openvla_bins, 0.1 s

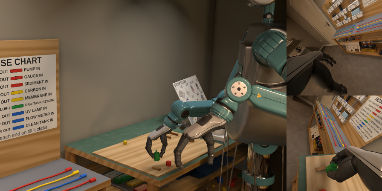R 61 259 1626, 2 98 20, -100 2 -1, 17, tips 16 32 124, 24 65 125, 6 63 125. L 141 180 1010, -3 98 21, 94 -4 34, 77, tips 15 -1 124, 24 -93 126, 7 -93 126. Base. Camera 658, 3 -98 -21

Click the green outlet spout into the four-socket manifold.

132 119 144 127 147 128 6 128 128 128 128 128 128 128 128 128 128 128 128 128 128 128 204 128 128 128 128 128 128 128 128 128 128 128 128
